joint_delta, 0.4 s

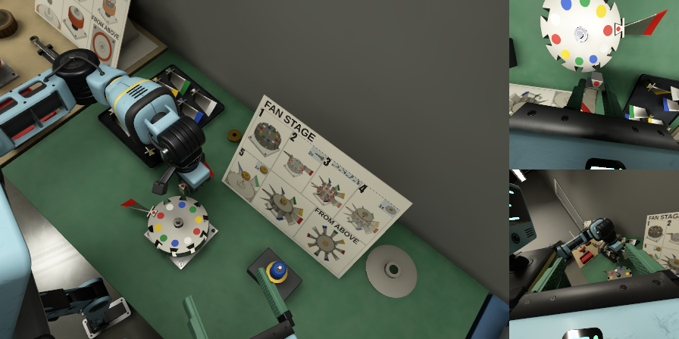R joints 67 46 -4 115 -53 72 -10, 418 -197 1266, 6 100 -7, 95 -8 -31, 110. L joints 106 28 -77 102 -93 102 -91, 474 104 1001, -1 1 -100, -28 96 1, 31. Torso joints 444. Base. Camera 369 -263 1828, 29 35 -89, 86 -50 9

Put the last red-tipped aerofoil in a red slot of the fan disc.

R497500501500500500498500 L536382448428513464113469 B500500500
